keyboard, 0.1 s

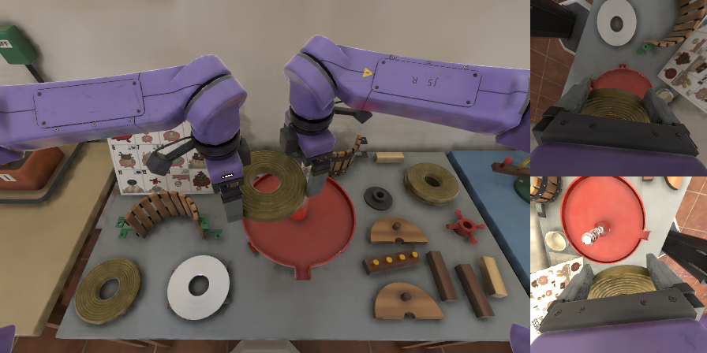R 74 395 325, 1 100 1, 35 0 -94, 94. L -72 394 270, -1 100 -1, -34 0 94, 94. Base. Head 0 52. Camera 756, 0 79 62, 100 0 0

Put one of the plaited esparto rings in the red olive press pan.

-
